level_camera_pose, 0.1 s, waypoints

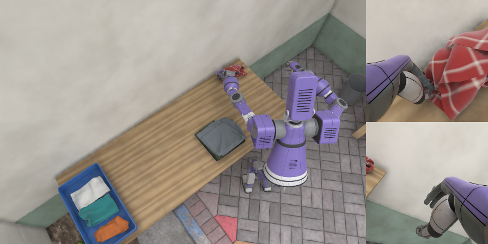R 743 1829 1303, -11 92 37, -34 -39 86, 49, tips 15 15 124, 21 79 125, 4 79 125, -12 79 122. L 237 1968 1335, 3 100 2, 48 0 -88, 0, tips 15 -42 124, 23 -53 126, 4 -51 124, -13 -52 122. Base. Camera 1983, -4 90 43, 100 5 0
R686957576489592537466461586049t500500500i500500500m500500500r500500500 L559992584503600502548500412000t500500500i500500500m500500500r500500500 B500500500

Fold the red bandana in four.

R686958576490592537466462586049t500499500 L560993583504600501547499412002t500502501i498499500m500497502r500498500
